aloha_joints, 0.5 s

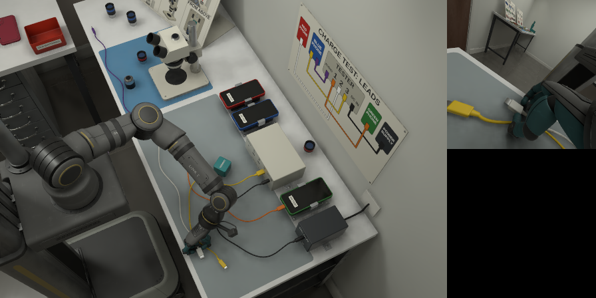R joints -22 101 -70 90 60 77 127, 313 -255 -3, -4 -24 -97, -100 4 3, 12, tips 15 22 90, 15 57 91, 5 37 62. Torso joints 585. Base. Camera 215 -637 1300, 22 45 -87, 90 -43 0
[-0.382, 1.766, -1.218, 1.574, 1.042, 1.338, 2.212, 0.15, 0.015, 0.022, 0.090, 0.015, 0.057, 0.091, 0.005, 0.037, 0.062, 0.585, 0.000, 0.000, 0.000]

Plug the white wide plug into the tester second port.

[-0.381, 1.769, -1.216, 1.571, 1.042, 1.338, 2.214, 0.05, 0.015, 0.025, 0.090, 0.015, 0.048, 0.092, 0.005, 0.036, 0.062, 0.585, 0.000, 0.000, 0.000]
